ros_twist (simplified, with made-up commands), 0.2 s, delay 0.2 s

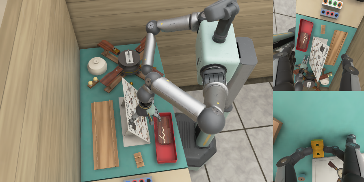R 395 -33 13, 0 1 -100, -15 99 1, 24, tips 0 -23 129, 23 85 142, 0 19 130, -23 88 141. L 407 383 441, 0 0 -100, 94 35 0, 126, tips 0 76 145, 23 -74 147, 0 -74 147, -23 -74 147. Base. Camera 393 962 1565, 5 -55 -83, -100 -9 0

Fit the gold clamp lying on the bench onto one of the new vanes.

right_twist: {linear: {x: 0.053, y: -0.077, z: 0.158}, angular: {x: -0.02, y: 0.05, z: 0.25}}
right_gripper: {position: 0.009}
right_thumb: {thumb_x: 0.000, thumb_y: 0.000, thumb_z: 0.000}
right_index: {index_x: 0.000, index_y: 0.000, index_z: 0.000}
right_middle: {middle_x: 0.000, middle_y: 0.000, middle_z: 0.000}
right_ring: {ring_x: 0.000, ring_y: 0.000, ring_z: 0.000}
left_twist: {linear: {x: 0.000, y: 0.000, z: 0.000}, angular: {x: 0.00, y: 0.00, z: 0.00}}
left_gripper: {position: 0.126}
left_thumb: {thumb_x: 0.000, thumb_y: 0.000, thumb_z: 0.000}
left_index: {index_x: 0.000, index_y: 0.000, index_z: 0.000}
left_middle: {middle_x: 0.000, middle_y: 0.000, middle_z: 0.000}
left_ring: {ring_x: 0.000, ring_y: 0.000, ring_z: 0.000}
cmd_vel: {linear: {x: 0.000, y: 0.000}, angular: {z: 0.00}}
